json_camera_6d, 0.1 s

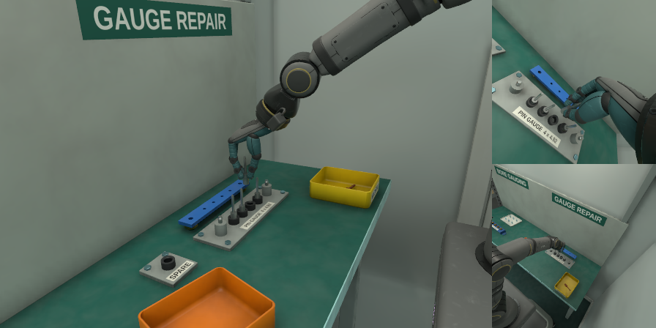R 0 17 679, 3 94 34, -86 -15 48, 4, tips 12 30 105, 20 46 106, 5 47 105. Base. Camera 1142, -3 -94 -35
{"arm": {"position": [0.000, 0.017, 0.679], "rotation": [-0.502, 0.312, -0.807, -0.864, -0.149, 0.480], "gripper": 0.004, "thumb": [0.012, 0.030, 0.105], "index": [0.020, 0.046, 0.106], "middle": [0.005, 0.047, 0.105]}, "base": [0.000, 0.000, 0.000]}

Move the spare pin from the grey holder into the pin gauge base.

{"arm": {"position": [0.008, 0.044, 0.699], "rotation": [-0.502, 0.319, -0.804, -0.864, -0.145, 0.482], "gripper": 0.000, "thumb": [0.014, 0.042, 0.101], "index": [0.018, 0.039, 0.103], "middle": [0.005, 0.042, 0.103]}, "base": [0.000, 0.000, 0.000]}
